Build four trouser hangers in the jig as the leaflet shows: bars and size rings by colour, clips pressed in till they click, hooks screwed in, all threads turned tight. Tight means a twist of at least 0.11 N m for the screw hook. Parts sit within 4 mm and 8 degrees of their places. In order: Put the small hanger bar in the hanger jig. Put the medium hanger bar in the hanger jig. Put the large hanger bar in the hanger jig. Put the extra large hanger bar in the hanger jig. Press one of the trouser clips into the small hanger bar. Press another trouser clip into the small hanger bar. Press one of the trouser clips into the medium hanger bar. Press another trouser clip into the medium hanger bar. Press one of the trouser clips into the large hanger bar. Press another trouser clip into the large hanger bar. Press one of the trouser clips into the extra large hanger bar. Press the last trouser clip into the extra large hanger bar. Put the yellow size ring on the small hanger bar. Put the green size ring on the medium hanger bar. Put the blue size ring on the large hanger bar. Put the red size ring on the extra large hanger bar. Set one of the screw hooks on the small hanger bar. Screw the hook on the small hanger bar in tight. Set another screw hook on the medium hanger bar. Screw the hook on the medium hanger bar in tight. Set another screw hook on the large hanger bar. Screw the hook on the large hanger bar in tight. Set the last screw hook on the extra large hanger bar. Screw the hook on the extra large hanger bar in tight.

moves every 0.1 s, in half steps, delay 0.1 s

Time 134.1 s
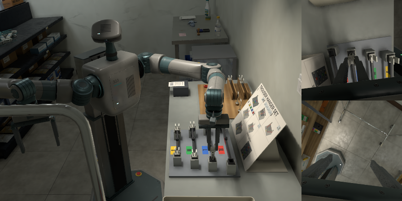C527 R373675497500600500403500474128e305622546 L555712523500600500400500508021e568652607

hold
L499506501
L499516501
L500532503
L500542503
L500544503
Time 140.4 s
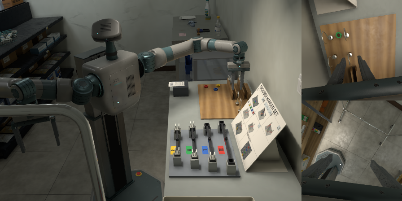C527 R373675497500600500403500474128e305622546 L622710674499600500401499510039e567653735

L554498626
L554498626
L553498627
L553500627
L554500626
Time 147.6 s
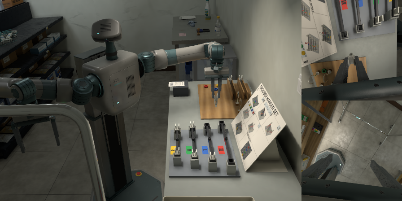C527 R373675497500600500403500474128e305622546 L576696619501600501400500509021e585653699

L432520399e518486393
L439532412499498501500
L458540436
L475542462
L488534484497500500500
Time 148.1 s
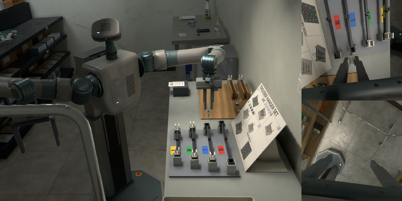C527 R373675497500600500403500474128e305621546 L563701597500600501400500508021e589651676

L496522496
hold
hold
hold
hold
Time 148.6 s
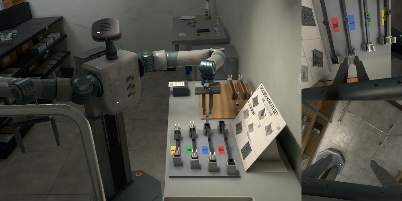C527 R373675497500600500403500474128e304621546 L561706595500600500400500508021e589654674

hold
hold
L500500506
hold
hold
L500498503
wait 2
L500508503
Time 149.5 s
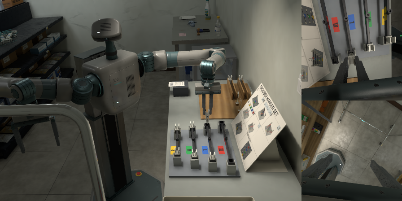C527 R373675497500600500403500474128e305621546 L561707595500600500400500508021e589654674

L500516503
L500526503
L499526501
L499518501
L499508501
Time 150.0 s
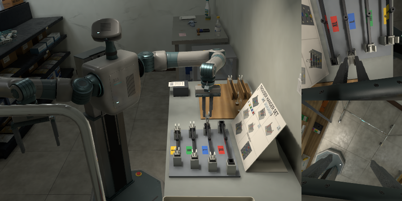C527 R373675497500600500403500474128e305621546 L561711595500600500400500508021e589656674

hold
hold
L500506503
L500516503
L500534503
L500544503
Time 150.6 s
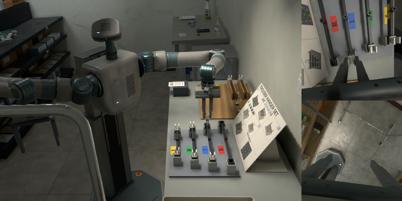C527 R373675497500600500403500474128e305621546 L561713595500600500400500508021e589657675

L499546504
L500540503
L500534503
L499528501
L499522501
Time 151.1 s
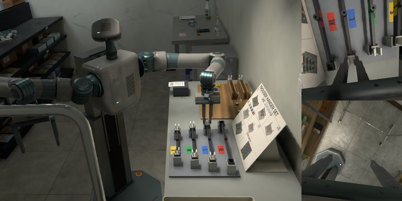C527 R373675497500600500403500474128e305621546 L561722595500600500400500509021e588662675

L499522501
L500524503
L500522503
L499512501
L499502501
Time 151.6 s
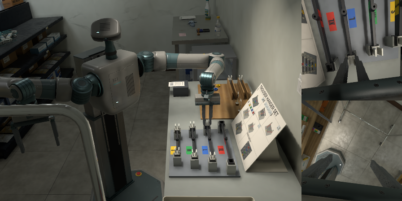C527 R372675497500600500403500474128e305621546 L561723595501600500400501509021e588663676

L499494501
L499488501e501488496
L499486504e501488499
Le501488499
hold
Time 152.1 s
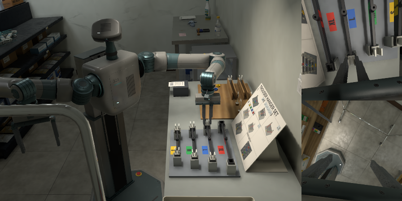C527 R373675497500600500403500474128e305621546 L561722595500600500400500509021e588662675

hold
hold
L499504501
L499508501
L499510501
L500508503500500500518
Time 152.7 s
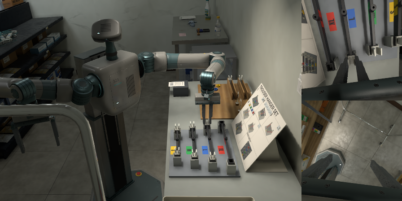C527 R373675497500600500403500474128e305622546 L561722595500600500400500509021e588661675

hold
hold
hold
L500496503
L500482503
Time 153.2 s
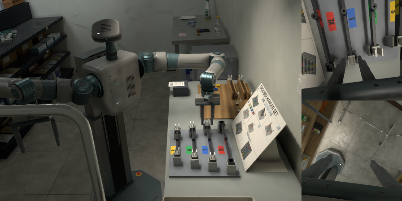C527 R373675497500600500403500474128e305622546 L561723595500600500400500509039e588662675

L500464506
L508440521
L518428546
L535440579
L546462605
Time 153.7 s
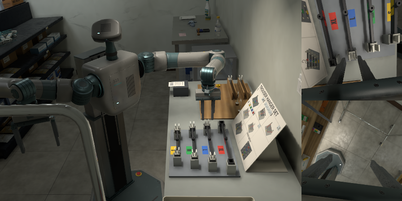C527 R373675497500600500403500474128e305622546 L563715598500600500400500508039e588658678

L553482621
L556492627
L555498628
L554500626
L554500626
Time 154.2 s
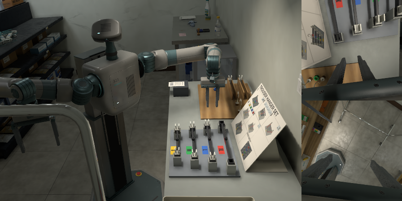C527 R373675497500600500403500474128e305622546 L574710623500600500400500509039e583656706

L556500627
L555500628501502499500
L556500627
L556500627
L556500627
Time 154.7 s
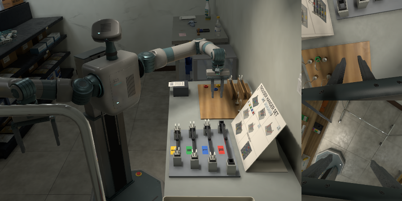C527 R373675497500600500403500474128e305622546 L586710650500600500400500509039e569654732

L556498627
L554498626
L553498627
L553498627e442492553
L554500626e449496546
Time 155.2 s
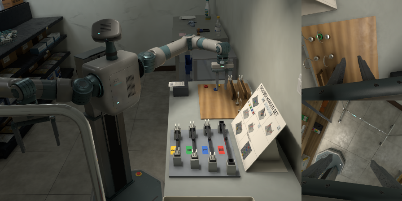C527 R373675497500600500403500474128e305622546 L599710677500600500400500510039e555652749

L554500626e457500537
L556500627
L556500627501502499500
L556500627
L554498626
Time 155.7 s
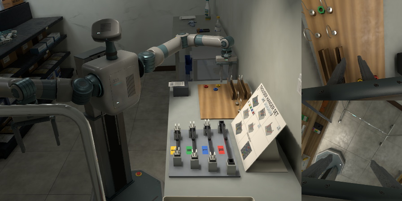C527 R373675497500600500403500474128e305621546 L611710705499600500400499510039e545651757

L554498626
L556500624
L553504619
L549508610e512506492
L539510588
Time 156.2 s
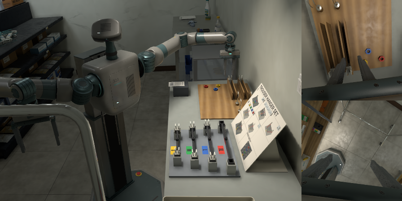C527 R373675497500600500403500474128e305622546 L623711732499600499401500511039e543650758

L530512566
L518514540
L508512521
L503508508
hold
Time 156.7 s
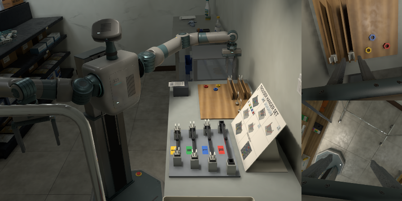C527 R373675497500600500403500474128e305622546 L630714746500600500401500511039e546651757

hold
L499498499
hold
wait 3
L497496497
L496496496
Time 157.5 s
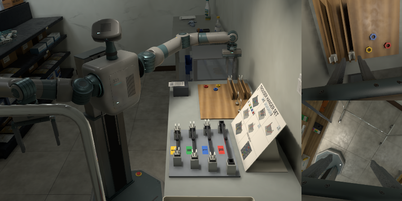C527 R373675497500600500403500474128e305622546 L630714746500600500401500510039e546651757

hold
hold
hold
L497510500
L497522500
L497536500
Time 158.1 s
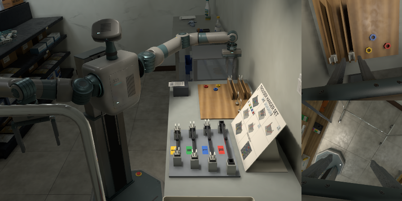C527 R373675497500600500403500474128e305622546 L630715746500600500401500510039e546651757

L499544501
L497544500
L497536500
L499524499
L500514500
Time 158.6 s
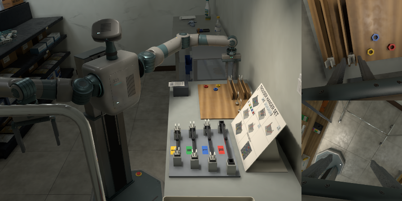C527 R373675497500600500403500474128e305622546 L629724746500600500401500510039e546651757

hold
L497502500
hold
L497498500500500500460
hold
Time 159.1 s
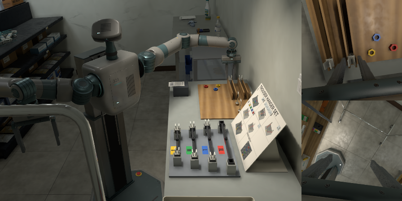C527 R373675497500600500403500474128e305622546 L629726746500600500401500510039e546651757

hold
hold
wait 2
L499482499
L499460499
L499424501
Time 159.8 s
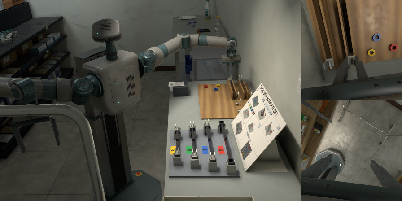C527 R373675497500600500403500474128e305622546 L629725746500600500401500511021e546651757

L497394497
L493378483
L488380460
L480406423e514504491
L474436394
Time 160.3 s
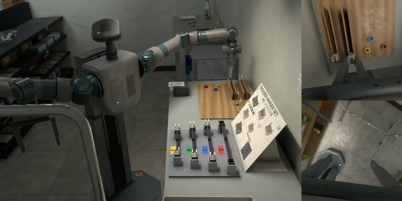C527 R373675497500600500403500474128e305622546 L629705743501600500401501510021e546650756

L470466374
L466486366499500501500
L465496362
L465500362
L466500360
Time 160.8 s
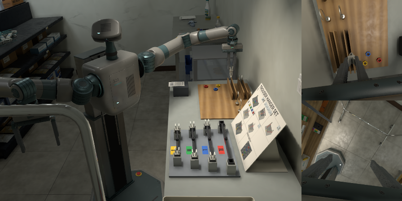C527 R373675497500600500403500474128e305622546 L623696717501600501401501510021e549650754

L466500360
L465500362
L465500362
L465498362
L463498363
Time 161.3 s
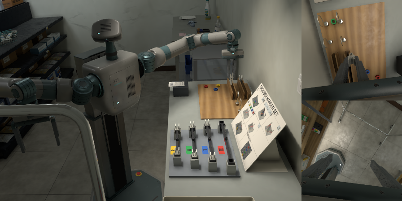C527 R373675497500600500403500474128e305622546 L616697687501600501401501510021e558652746

Re500498500 L465498365e558502428
L466498366499498501500e558500423
L468498365e557500417
L465498365e557502409
L465498365e556500400
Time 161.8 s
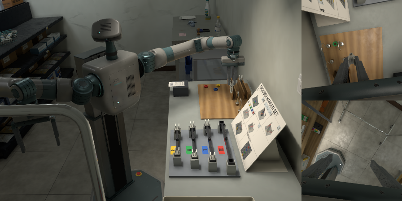C527 R373675497500600500403500474128e305621546 L609697658500600500400500509021e571652729

L465498365
L466498366
L466498366
L466498366
L466498366e532488379
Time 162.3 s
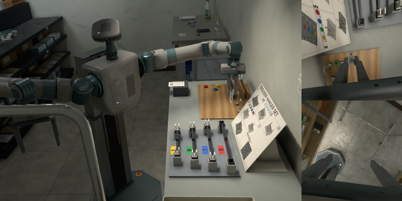C527 R373675497500600500403500474128e305621546 L602697628500600501400500509021e583653707

Re503498497 L466498366e525476381
L466498366e520474381
L466498366
L466498366
L466498366
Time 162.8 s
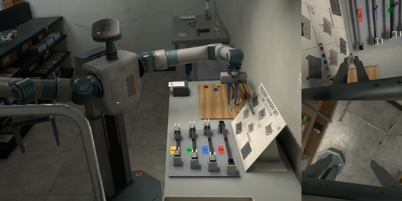C527 R373675497500600500403500474128e305621546 L595697598500600501400499509021e588649680

L466500366
L468500367
L468498367499498499500
L468498367e471484367
L468498367
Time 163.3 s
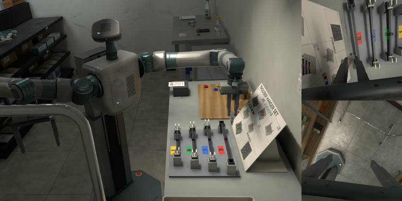C527 R373675497500600500403500474128e305621546 L588697568499600501400499509021e587649651

L468498367
L469496366
L469500366
L469506369
L471518378
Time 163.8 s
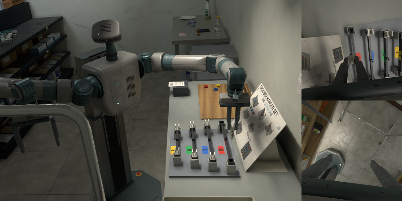C527 R373675497500600500403500474128e305622546 L581697538499600501400499508021e576646621

L474530394
L481540425
L490542454e462514450
L499534480
L500522494
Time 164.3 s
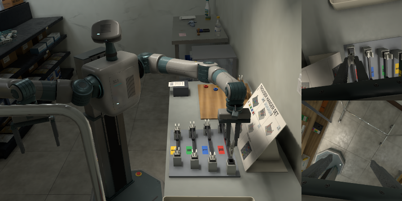C527 R373675497500600500403500474128e305622546 L575703517500600501400500508021e562648600

L499512501
hold
hold
hold
hold
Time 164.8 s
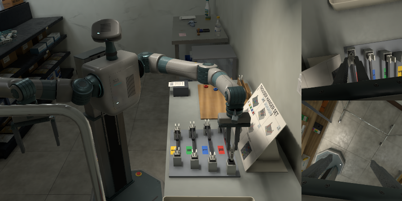C527 R373675497500600500403500474128e305621546 L575707516500600500400500508021e562649599

hold
hold
L500498506
L502498507
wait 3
L499506504
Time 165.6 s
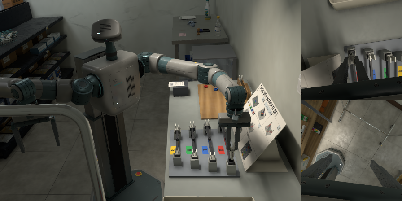C527 R373675497500600500403500474128e305621546 L575707516500600500400500509021e562649600

L497516503
L499524504
L499526504
L499518504
hold
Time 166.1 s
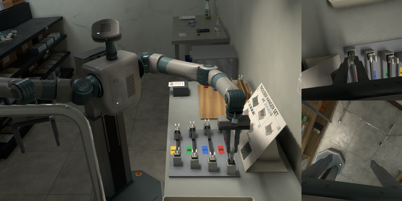C527 R373675497500600500403500474128e305621546 L575711516500600500400500509021e562651600

hold
hold
L500506503
L500516503
L500532503
L500542503
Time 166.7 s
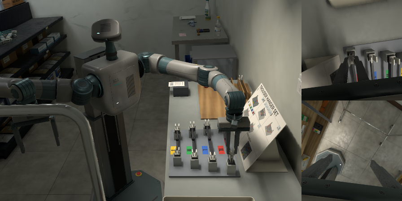C527 R373675497500600500403500474128e305621546 L575713516500600500400500508021e562653600

L500544503
L499540504
L499532504
L500526503
L500522503
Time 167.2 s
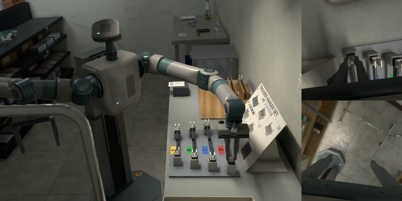C527 R373675497500600500403500474128e305621546 L575722516500600500400500509021e563658601

L500524503
L500526503
L500522503
L500512503
L500502503
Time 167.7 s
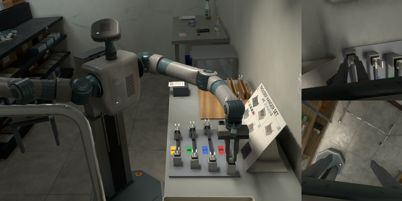C527 R372675497500600500403500474128e305621546 L575723516500600500400500509021e562659600

L500494503
L499488504
L499486504
hold
hold
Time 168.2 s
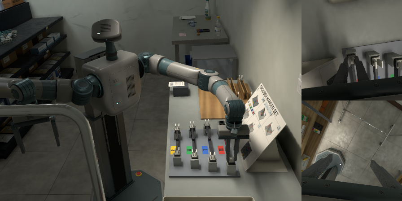C527 R373675497500600500403500474128e305621546 L575722516500600500400500508021e563658601

hold
hold
L500504503
L500508503e494500492
Re501504493 L499508504e495498493
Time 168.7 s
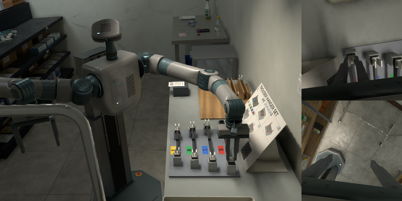C527 R373675497500600500403500474128e305621546 L575722516500600500400500508021e563658601

L499506504500500500518
hold
L500500503
hold
L500496503
L500482503
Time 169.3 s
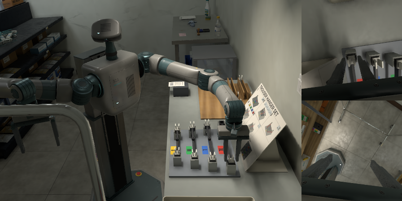C527 R373675497500600500403500474128e304622546 L575723516500600500400500508039e563658601

L499462507
L504440525
L512426550
L521438585
L528460613e570490605
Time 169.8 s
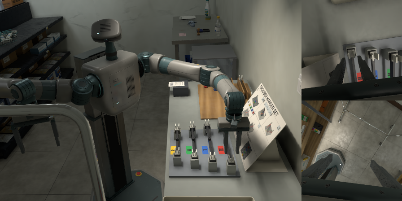C527 R373675497500600500403500474128e304622546 L576713521500600500400500508039e566654604

L532482633e573498623
L532494638
L532498638
L531500637
L532500638
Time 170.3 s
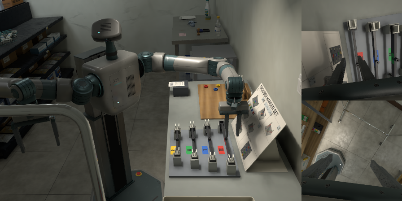C527 R373675497500600500403500474128e304622546 L583710549501600499400501508039e581653631

L532500638e533502628
L534500640501502501500
L532500638
L531500640
L532500638
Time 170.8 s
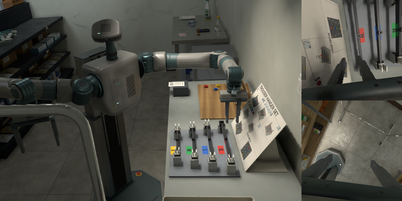C527 R373675497500600500403500474128e304622546 L591710578501600499400501509039e588654660

L532500638
L532500638
L532500638
L532500635e478492622
L532500635
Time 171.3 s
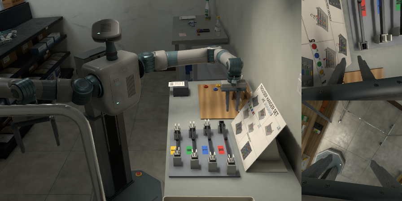C527 R373675497500600500403500474128e305622546 L598710608500600499400500509039e587656688

L532498635
L535498635
L538498635
L539500634
L541500635
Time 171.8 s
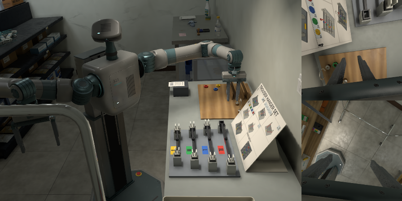C527 R373675497500600500403500474128e305622546 L606710637500600499400500509039e580655714

L543500632
L546498632
L548498630
L548498630501502499500
L549500629
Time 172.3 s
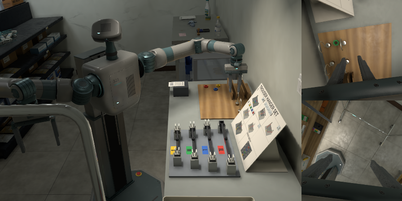C527 R373675497500600500403500474128e305622546 L616710665499600500400500509039e569654733

L550500630
L550500630
L552498629
L550498627
L550498627
